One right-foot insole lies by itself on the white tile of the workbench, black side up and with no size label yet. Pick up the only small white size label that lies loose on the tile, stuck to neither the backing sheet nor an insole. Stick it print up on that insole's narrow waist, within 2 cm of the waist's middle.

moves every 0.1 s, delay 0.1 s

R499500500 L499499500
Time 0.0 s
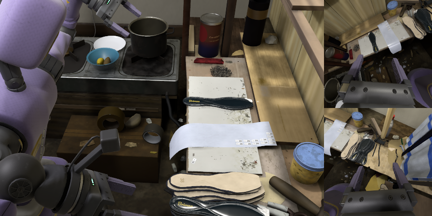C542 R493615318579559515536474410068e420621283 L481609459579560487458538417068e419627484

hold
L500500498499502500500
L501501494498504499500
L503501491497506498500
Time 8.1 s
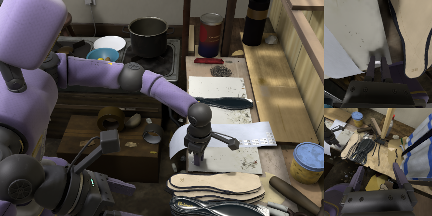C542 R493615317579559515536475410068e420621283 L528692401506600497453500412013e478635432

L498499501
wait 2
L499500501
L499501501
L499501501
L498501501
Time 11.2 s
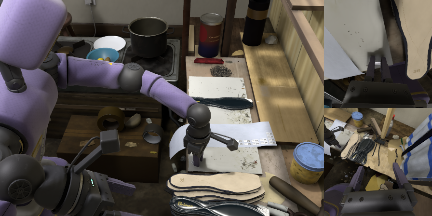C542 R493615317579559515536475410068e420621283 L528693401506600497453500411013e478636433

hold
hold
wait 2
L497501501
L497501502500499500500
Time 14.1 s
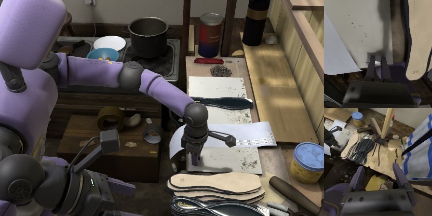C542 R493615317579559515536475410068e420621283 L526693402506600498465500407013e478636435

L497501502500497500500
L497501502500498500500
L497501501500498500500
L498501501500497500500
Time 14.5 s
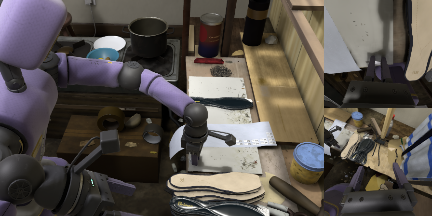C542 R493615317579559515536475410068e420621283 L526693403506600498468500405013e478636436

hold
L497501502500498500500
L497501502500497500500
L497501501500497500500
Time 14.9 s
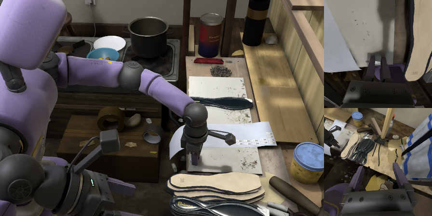C542 R493615317579559515536475410068e420621283 L526693403506600498472500404013e477636436

L498501501500498500500
L498501501500498500500
L497501501500497500500
L497501501500497500500
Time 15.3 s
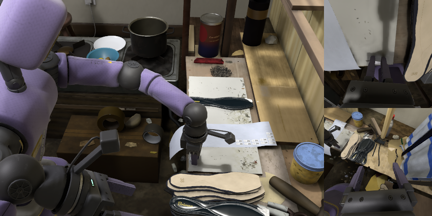C542 R493615317579559515536475410068e420621283 L526693403506600499475500403013e477636436

L497501501500498500500
L498501501500498500500
L498501501500498500500
L497501501500497500500
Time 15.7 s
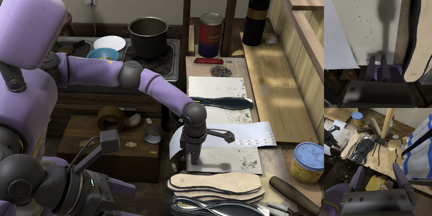C542 R493615317579559515536475410068e420621283 L526693403506600499479500402013e477637437

L497501501500497500500
L497501501500498500500
L497501501500498500500
L497501501500497500500
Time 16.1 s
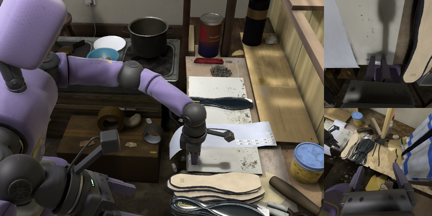C542 R493615317579559515536475410068e420621283 L525693403506600499482500402013e477637437

hold
L497501501500498501500
L497501502500497501500
L497501501500497500500
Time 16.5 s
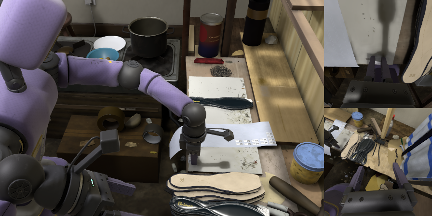C542 R493615317579559515536475410068e420621283 L525693403506600499486500401013e477637437

L497501501500498500500e501498497
L497501501500498500500
L498501502500497500500
L498501502500497500500
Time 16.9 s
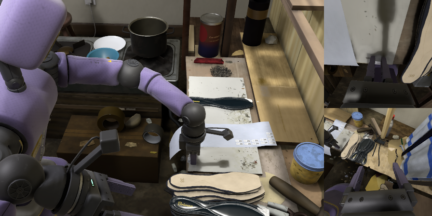C542 R493615317579559515536475410068e420621283 L525693403506600499489500401013e477636437

L498501501500497500500
hold
L498501501500499500500
hold
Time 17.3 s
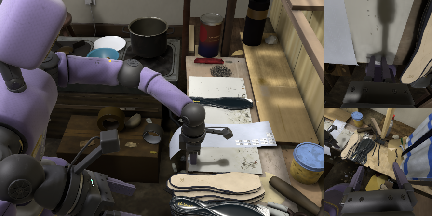C542 R493615317579559515536475410068e420621283 L525693404506600500493500400013e477636437

L497501501500499500500
hold
hold
hold
hold
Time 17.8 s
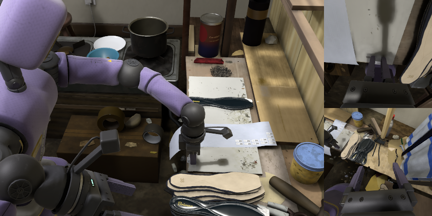C542 R493615317579559515536475410068e420621283 L524693404506600500494500400013e477636438

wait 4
L497501501
hold
hold
hold
L498500501
L499498501
L500495501500500499500
L500494501500500494500
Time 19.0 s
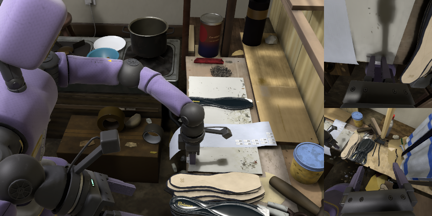C542 R493615317579560515536475410068e420621283 L524693404506600500494500400013e477636438

L499496501499500489517
L497496501499500486500
L497496501499500484500
L497496501499500484500
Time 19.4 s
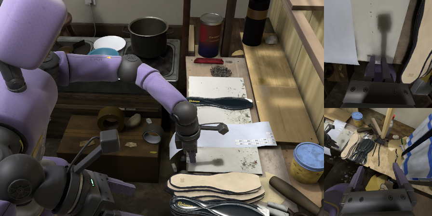C542 R493615317579559515536475410068e420621283 L524691404520598499494501400014e475635444

L497497501499500484500
L497498501498500484500
L496498502498500484500
L495498502499500484500
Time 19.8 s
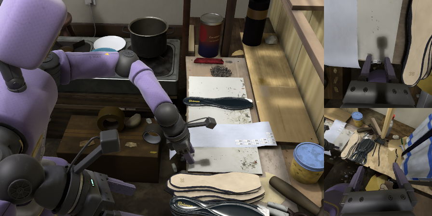C542 R493615317579559515536475410068e420621283 L523690404546589497494500400030e471637453

L496498501499500484500
L496500501499500484500
L496500501499500484500
L497500501499500484500
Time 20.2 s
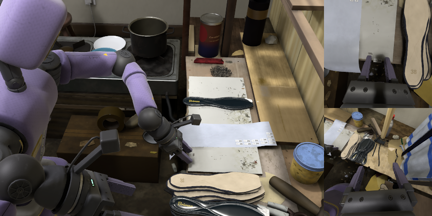C542 R493615317579559515536475410068e420621283 L521689404566575496494500400030e468641456

L498501501499500484500
L498501501499501487500
L498500500499501490500
L499502500500500494500
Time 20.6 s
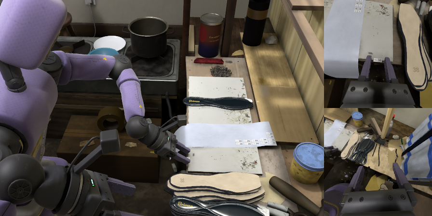C542 R493615317579559515536475410068e420621283 L521690404581559495493500400030e465645458

L499504501
L500504501
L500503501
hold
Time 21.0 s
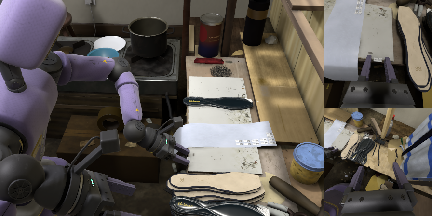C542 R493615317579559515536475410068e420621283 L521691404583556495493501400030e465646457

hold
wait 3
L500500500
hold
hold
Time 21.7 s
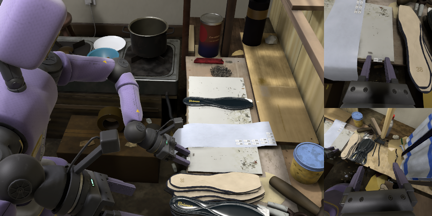C542 R493615317579559515536475410068e420621283 L521692404582556495493501400030e465647457

hold
hold
L500498500499500500490
hold
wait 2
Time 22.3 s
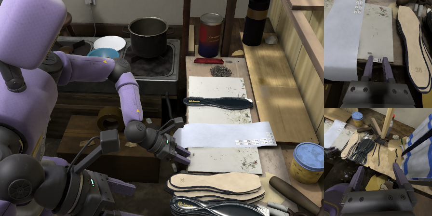C542 R493615317579559515536475410068e420621283 L521692404582556494493500400022e465647457

hold
L499498501
L499496501
L499493501
L499491500
L499490500
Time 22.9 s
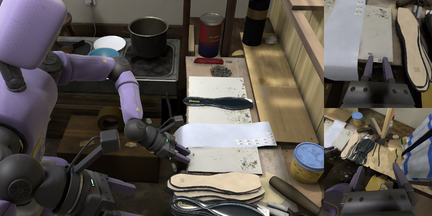C542 R493615317579559515536475410068e420621283 L521689404582556494493500400022e465645458

L499490500
L499494500
L500497501
hold
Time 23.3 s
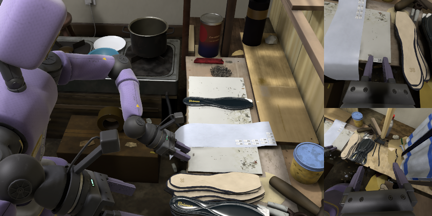C542 R493615317579559515536475410068e420621283 L521687404582556494493500400022e465644458

hold
L501494509
L504488520
L508484532e490482520
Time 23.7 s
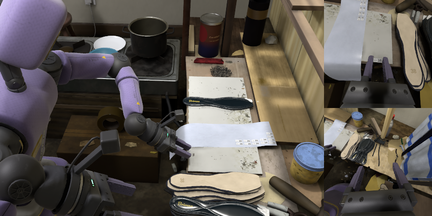C542 R493615317579559515536475410068e420621283 L522684408582556495493500400022e463642461

L511483542500499500500
L512485547
L512489549
L512492549
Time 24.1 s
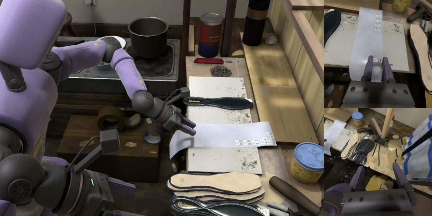C542 R493615317579559515536475410068e420621283 L527678428582557495494500400022e455634472

L512494549
L513498549501499500500
L513500548
L513503547500499500500
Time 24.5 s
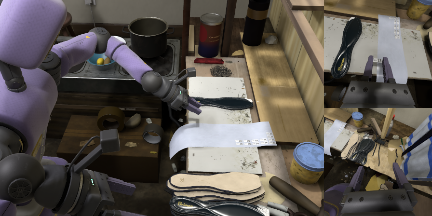C542 R493615318579559515536475410068e420621283 L533677447582557496495500400022e449631476

L513506545
L512507537
L510509528
L507508519
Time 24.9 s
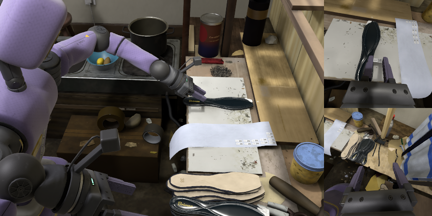C542 R493615318579559515536475410068e420621283 L539681466582557496495500400022e449630476

L504505511
L501502505
L499500501500499500500
hold
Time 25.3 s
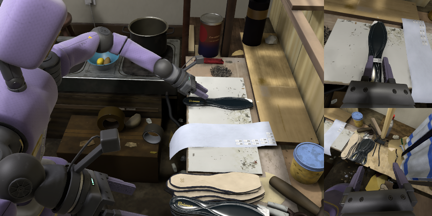C542 R493615318579559515536475410068e420621283 L540683470582557496496500400022e451630475

L499500499
hold
L500501499
L510507501
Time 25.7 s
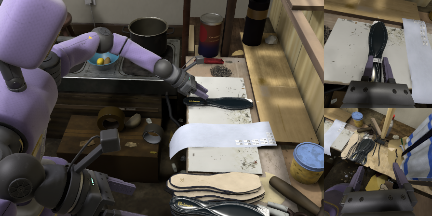C542 R493615318579559515536475410068e420621283 L541683470582557497496500400022e451630475

L519514502
L517513502
L509510501
L503506500
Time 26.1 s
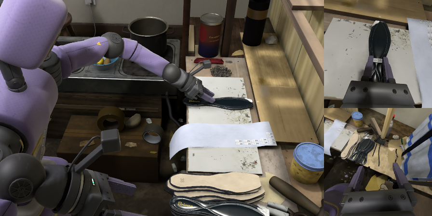C542 R493615318579560515536475410068e420621283 L548689471582557496496500400022e461632468

L499504499
L498502498
L497502499
hold
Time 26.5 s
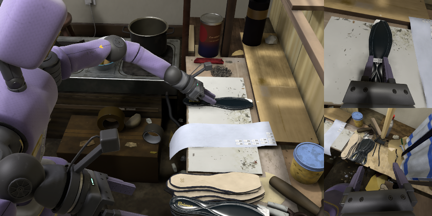C542 R493615318579559515536474410068e420621283 L548690471582556497496500400022e462633467

L497501499500500500506
hold
hold
hold
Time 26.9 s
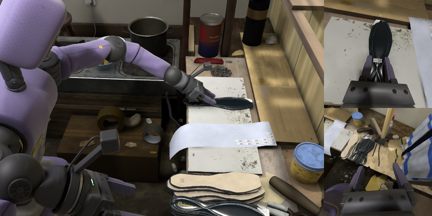C542 R493615317579559515536475410068e420621283 L548690471583556497496500400028e461633467

hold
L498497498
L498494498
L497494499
hold
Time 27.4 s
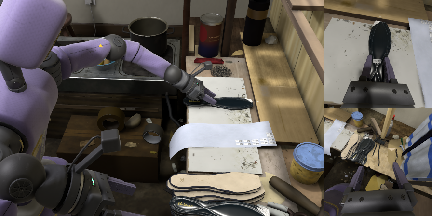C542 R493615318579560515536475410068e420621283 L548689471582556497496500400028e461632467

hold
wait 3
L497498497
hold
hold
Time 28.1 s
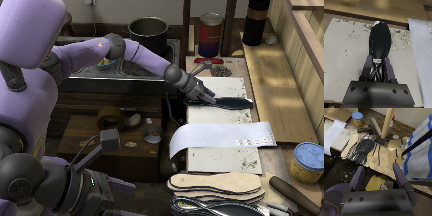C542 R493615318579559515536475410068e420621283 L548688470582556497496500400028e460632468

hold
L498499498500500500472
hold
hold
hold
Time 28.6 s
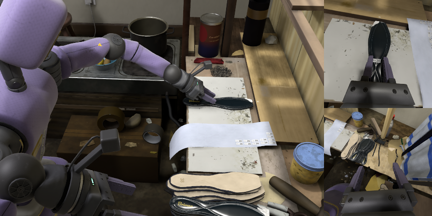C542 R493615318579560515536475410068e420621283 L548688470582557497496500400008e460632468

hold
hold
L498500499
L499502499
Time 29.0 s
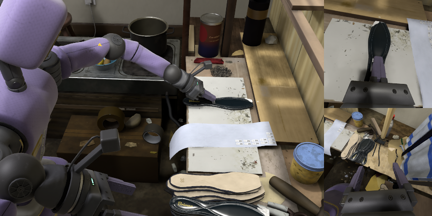C542 R493615318579559515536475410068e420621283 L548689470582557497496500400000e461632468

L499503499
L499503499
L498503499
L497503498
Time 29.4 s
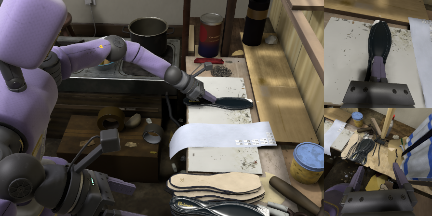C542 R493615318579560515536475410068e420621283 L548690470582557497496500400000e462633467

L497503499
hold
hold
hold
hold
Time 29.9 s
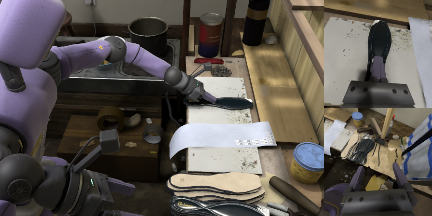C542 R493615317579559515536475410068e420621283 L548690470583556497496500400000e462633466

hold
L497499499
L496493499500500501540
L493482499
L487473500
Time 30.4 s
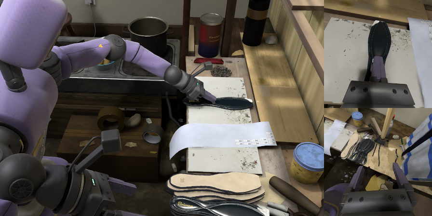C542 R493615318579560515536475410068e420621283 L548688470582557497496500400000e461632467

L476467500
L468464500
L465469500
L467476500
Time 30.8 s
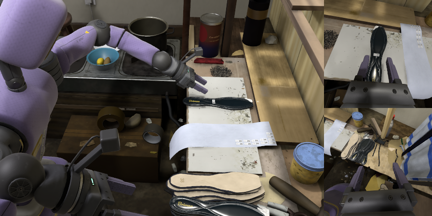C542 R493615318579559515536475410068e420621283 L535673471582556497496500400040e444624479

L473483500
L480489499
L489494499
hold
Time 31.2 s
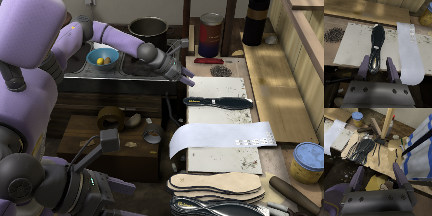C542 R493615318579560515536475410068e420621283 L527667471582557497496500400040e435624483

hold
hold
L498499500
hold
L499499500
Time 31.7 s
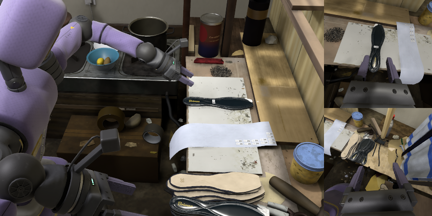C542 R493615318579559515536475410068e420621283 L527667471582557497496500400040e434624483

hold
hold
hold
hold
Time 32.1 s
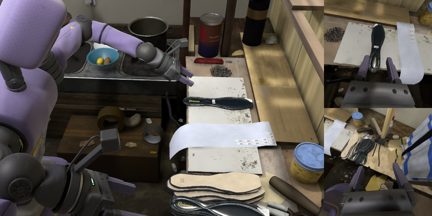C542 R493615318579559515536475410068e420621283 L527667471582557496496500400040e434624483

hold
hold
hold
hold
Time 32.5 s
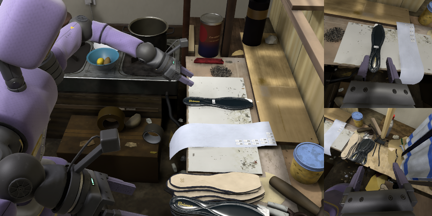C542 R493615318579559515536475410068e420621283 L527667471582557497496500400040e434624483

done
